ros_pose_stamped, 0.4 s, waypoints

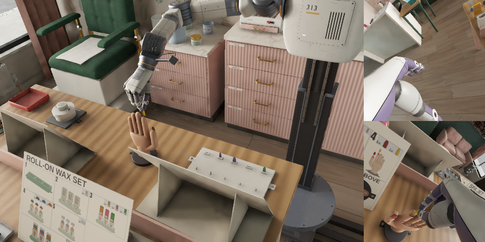R 578 -482 258, 8 1 -100, 99 -15 8, 0, tips 15 40 124, 16 53 125, 6 45 63, -10 42 56, -22 42 51. L 451 250 430, 0 0 -100, -94 -34 0, 96, tips 15 12 123, 21 -106 124, 4 -106 125, -13 -107 122, -28 -104 102. Base. Camera 1269 137 913, -65 -43 -62, -50 86 -8
right_pose: {position: {x: 0.5783, y: -0.4817, z: 0.2582}, orientation: {x: 0.757, y: 0.652, z: 0.032, w: 0.023}}
right_gripper: {position: 0.0000}
right_thumb: {thumb_x: 0.0149, thumb_y: 0.0402, thumb_z: 0.1236}
right_index: {index_x: 0.0165, index_y: 0.0527, index_z: 0.1251}
right_middle: {middle_x: 0.0065, middle_y: 0.0451, middle_z: 0.0631}
right_ring: {ring_x: -0.0101, ring_y: 0.0421, ring_z: 0.0562}
right_little: {little_x: -0.0219, little_y: 0.0416, little_z: 0.0509}
left_pose: {position: {x: 0.4513, y: 0.2499, z: 0.4300}, orientation: {x: -0.820, y: 0.573, z: 0.001, w: 0.001}}
left_gripper: {position: 0.0960}
left_thumb: {thumb_x: 0.0150, thumb_y: 0.0120, thumb_z: 0.1231}
left_index: {index_x: 0.0211, index_y: -0.1056, index_z: 0.1242}
left_middle: {middle_x: 0.0040, middle_y: -0.1062, middle_z: 0.1253}
left_ring: {ring_x: -0.0126, ring_y: -0.1069, ring_z: 0.1215}
left_little: {little_x: -0.0282, little_y: -0.1044, little_z: 0.1022}
base: {forward: 0.0000, left: 0.0000, turn_left: 0.000}

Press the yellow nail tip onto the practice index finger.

right_pose: {position: {x: 0.5762, y: -0.4820, z: 0.2581}, orientation: {x: 0.758, y: 0.651, z: 0.033, w: 0.027}}
right_thumb: {thumb_x: 0.0166, thumb_y: 0.0482, thumb_z: 0.1209}
right_index: {index_x: 0.0176, index_y: 0.0443, index_z: 0.1220}
right_middle: {middle_x: 0.0065, middle_y: 0.0450, middle_z: 0.0628}
right_ring: {ring_x: -0.0103, ring_y: 0.0416, ring_z: 0.0569}
right_little: {little_x: -0.0215, little_y: 0.0416, little_z: 0.0507}
left_pose: {position: {x: 0.4498, y: 0.2501, z: 0.4305}, orientation: {x: -0.819, y: 0.573, z: 0.001, w: 0.001}}
base: {forward: 0.0001, left: -0.0001, turn_left: 0.000}
